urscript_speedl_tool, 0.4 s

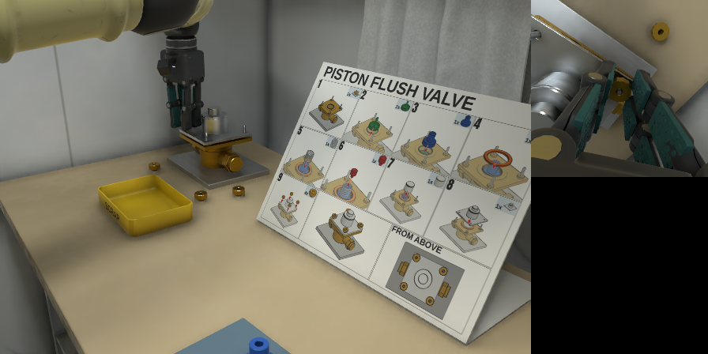R -174 327 1127, 0 100 -1, -79 0 61, 21. Camera 437, 0 38 92, 100 0 0

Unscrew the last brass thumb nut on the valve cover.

speedl(in_tool([0.000, 0.000, 0.000, -0.01, 0.01, -0.53]), a=5)
rq_move(225)
